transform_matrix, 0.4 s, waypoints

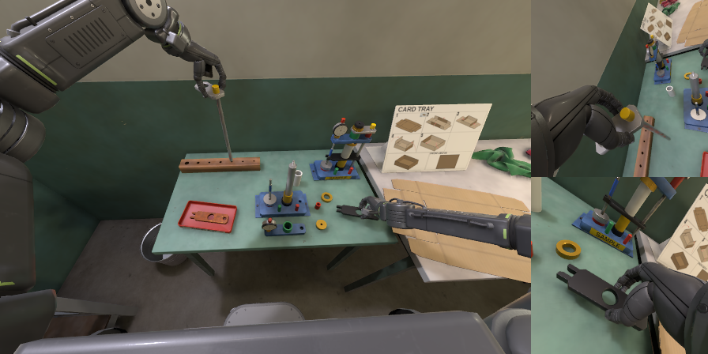R 459 -414 51, 5 9 -99, 94 -34 2, 35, tips 12 15 104, 19 62 105, 6 62 105, -8 34 48, -18 34 44. L 625 110 470, -1 0 -100, -70 72 0, 35, tips 12 -14 105, 19 -61 105, 6 -61 105, -8 -36 47, -18 -35 43. Base. Head -3 50. Camera 132 -6 688, 64 -3 -77, -5 -100 0
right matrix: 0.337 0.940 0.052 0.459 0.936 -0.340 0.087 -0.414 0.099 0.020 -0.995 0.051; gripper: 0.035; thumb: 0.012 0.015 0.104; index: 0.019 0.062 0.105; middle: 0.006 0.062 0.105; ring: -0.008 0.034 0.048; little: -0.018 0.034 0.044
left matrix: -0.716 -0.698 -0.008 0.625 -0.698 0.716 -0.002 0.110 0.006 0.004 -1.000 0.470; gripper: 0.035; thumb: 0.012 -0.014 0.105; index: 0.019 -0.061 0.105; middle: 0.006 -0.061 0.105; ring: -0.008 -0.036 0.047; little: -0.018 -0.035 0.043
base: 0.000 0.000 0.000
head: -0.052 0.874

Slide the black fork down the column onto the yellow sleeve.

right matrix: 0.242 0.969 0.053 0.463 0.960 -0.247 0.133 -0.396 0.142 0.019 -0.990 0.194; gripper: 0.020; thumb: 0.016 0.049 0.092; index: 0.018 0.044 0.100; middle: 0.005 0.045 0.099; ring: -0.009 0.034 0.048
left matrix: -0.716 -0.698 -0.007 0.624 -0.698 0.716 -0.002 0.110 0.007 0.003 -1.000 0.472; gripper: 0.020; thumb: 0.016 -0.053 0.090; index: 0.018 -0.041 0.099; middle: 0.005 -0.044 0.098
head: -0.051 0.874
